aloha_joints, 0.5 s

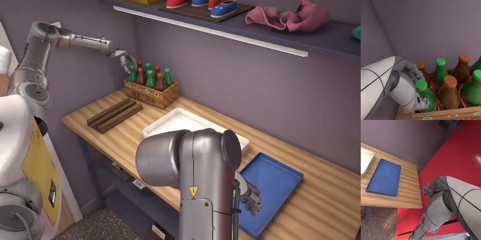R joints 55 77 -15 126 -102 100 -127, 482 -276 1215, 0 0 -100, 100 0 0, 104, tips 9 -10 133, 25 112 135, 7 113 135, -11 113 131. L joints 46 103 -80 70 127 -21 22, 506 859 1025, 32 -24 -92, -64 -77 -3, 40, tips 14 -22 134, 26 -79 135, 7 -79 135, -11 -44 70. Torso joints 772. Base. Camera 302 -557 1694, 26 76 -60, 94 -34 -2
[0.808, 1.792, -1.391, 1.213, 2.221, -0.361, 0.391, 0.39, 0.014, -0.022, 0.134, 0.026, -0.079, 0.135, 0.007, -0.079, 0.135, -0.011, -0.044, 0.070, 0.952, 1.348, -0.261, 2.193, -1.774, 1.743, -2.210, 1.00, 0.009, -0.010, 0.133, 0.025, 0.112, 0.135, 0.007, 0.113, 0.135, -0.011, 0.113, 0.131, 0.772, 0.000, 0.000, 0.000]

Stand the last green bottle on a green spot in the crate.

[0.838, 1.829, -1.383, 1.243, 2.172, -0.395, 0.438, 0.40, 0.014, -0.022, 0.134, 0.026, -0.080, 0.135, 0.007, -0.081, 0.135, -0.011, -0.044, 0.071, 0.949, 1.350, -0.259, 2.194, -1.772, 1.741, -2.211, 1.00, 0.009, -0.010, 0.133, 0.025, 0.112, 0.135, 0.007, 0.113, 0.135, -0.011, 0.113, 0.131, 0.772, 0.000, 0.000, 0.000]
